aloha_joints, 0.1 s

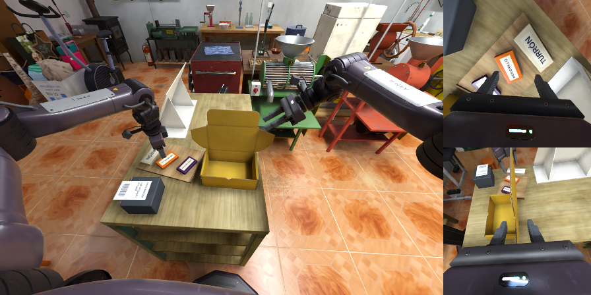R joints 99 26 -98 50 -69 54 32, 638 -86 241, -7 75 -66, 100 8 -1, 44. L joints 100 51 -108 82 -76 -2 66, 575 351 99, 15 10 -98, 81 56 18, 78. Torso joints 733. Base. Head 9 46. Camera 137 13 605, 69 10 -72, 15 -99 0
[1.752, 0.887, -1.889, 1.432, -1.328, -0.031, 1.146, 0.71, 1.730, 0.458, -1.705, 0.872, -1.208, 0.935, 0.555, 0.40, 0.733, 0.000, 0.000, 0.000, 0.150, 0.800]

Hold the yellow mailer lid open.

[1.767, 0.878, -1.933, 1.365, -1.309, 0.022, 1.248, 0.71, 1.673, 0.419, -1.664, 0.861, -1.167, 0.900, 0.621, 0.40, 0.733, 0.000, 0.000, 0.000, 0.150, 0.800]
